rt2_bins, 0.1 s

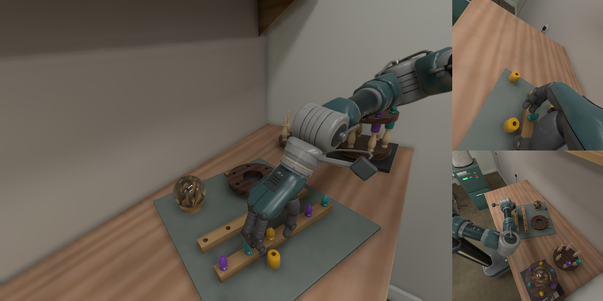R 430 24 81, 0 1 -100, 47 88 1, 46, tips 15 16 124, 23 78 126, 7 78 125, -10 40 66, -22 39 59. Base. Camera 300 300 421, 57 -70 -44, -80 -60 -9

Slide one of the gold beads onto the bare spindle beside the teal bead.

0 128 128 127 128 128 129 131 128 128 128 128 128 128 128 128 128 128 128 128 128 128 128 128 128 128
